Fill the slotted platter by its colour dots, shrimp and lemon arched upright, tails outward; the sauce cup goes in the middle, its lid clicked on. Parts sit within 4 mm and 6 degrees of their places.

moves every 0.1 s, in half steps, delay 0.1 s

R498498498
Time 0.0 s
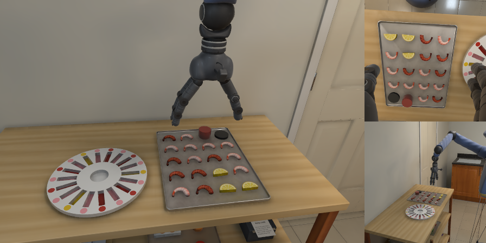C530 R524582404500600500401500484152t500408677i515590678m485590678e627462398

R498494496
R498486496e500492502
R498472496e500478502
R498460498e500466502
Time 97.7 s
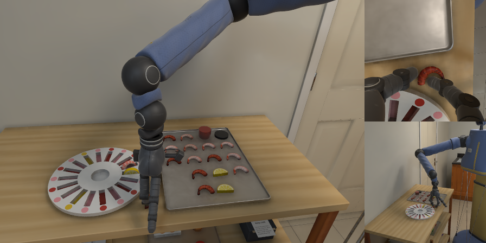C530 R487638384500600499496499400072t500476677i515626655m485515678e545513465

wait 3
R500488498
R500476498502502500500
R500460496500510498500e496476504
R500450494498522496500e488450504
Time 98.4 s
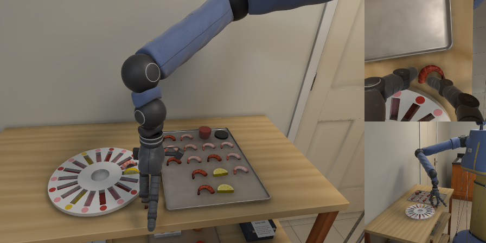C530 R487636384500600500496500400072t500476677i515626655m485515678e545511465

R500452496496544492500e490446506
R498460496494568488500e502476508
R496472496488582484500e522510516
R496480498482590484500
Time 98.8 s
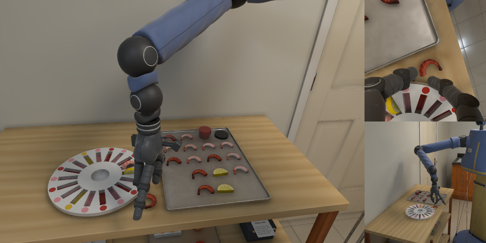C530 R487626383505600495457497410072t500476677i515626655m485515678e545504467

R496490500476592484500
R500496500472590486500
R500498500466590490500e605556555
R502498498462590496500
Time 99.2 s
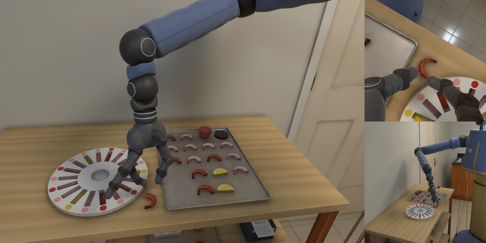C530 R486625383505596472409493458072t500476677i515626655m485515678e562514477

R504500496460588503500
R504502496460586509500e665570550
R504500496464578516500
R504500496468570520500
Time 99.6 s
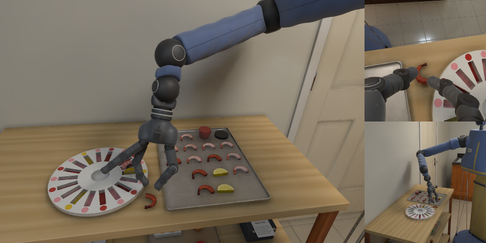C530 R486625382482586453402489517072t500476677i515626655m485514678e585525485

R504502494470566524500e642560512
R504504494476560526500
R504504492480554526500
R504506492482552526500
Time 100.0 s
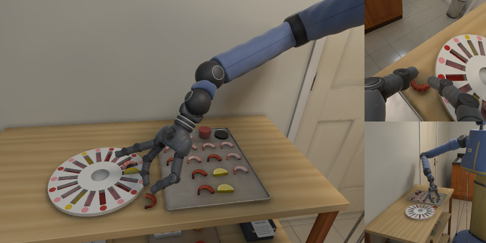C530 R485625382447571454424484563072t500476677i515626655m485514678e613537488

R504508492486550528500e582572471
R504512494490548530500e569580459
R504512490490548530500e559592445
R504518492492548528500
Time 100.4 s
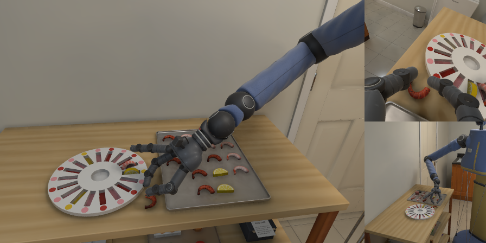C530 R485627381419553473458482589072t500476677i515626655m485514678e631556479

R504526490494546528500
R506528492498538524500
R506524494500524514500e523572438
R504516496500512506500e518540464
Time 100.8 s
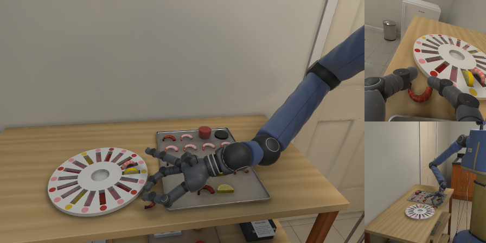C530 R485632381407538495488482598072t500476677i515626655m485514678e637576463

hold
R500500496502502502500
hold
hold
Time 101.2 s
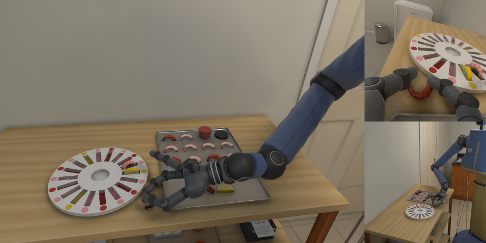C530 R485633381407536498491482598072t500476677i515626655m485514678e638578461

hold
Rt500490500m500510500
Rt500486500m500511500
Rm500512500
